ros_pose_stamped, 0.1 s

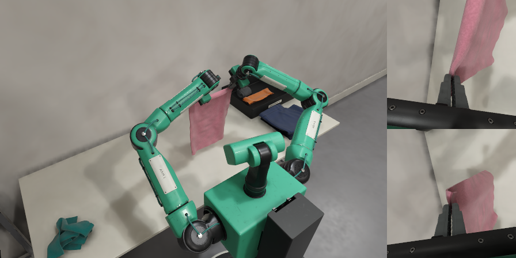R 600 -339 1269, 57 0 -82, -82 0 -57, 4. L 601 -104 1272, 57 0 -82, -82 -2 -57, 4. Base. Camera -335 491 2039, 64 -40 -65, -55 -83 -3
right_pose: {position: {x: 0.6001, y: -0.3394, z: 1.2692}, orientation: {x: -0.675, y: 0.675, z: -0.210, w: 0.211}}
right_gripper: {position: 0.0038}
left_pose: {position: {x: 0.6005, y: -0.1044, z: 1.2716}, orientation: {x: -0.679, y: 0.669, z: -0.214, w: 0.211}}
left_gripper: {position: 0.0037}
base: {forward: 0.0000, left: 0.0000, turn_left: 0.000}

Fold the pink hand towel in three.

right_pose: {position: {x: 0.5982, y: -0.3419, z: 1.2700}, orientation: {x: -0.675, y: 0.675, z: -0.211, w: 0.211}}
right_gripper: {position: 0.0057}
left_pose: {position: {x: 0.5993, y: -0.1053, z: 1.2721}, orientation: {x: -0.679, y: 0.669, z: -0.213, w: 0.213}}
left_gripper: {position: 0.0000}
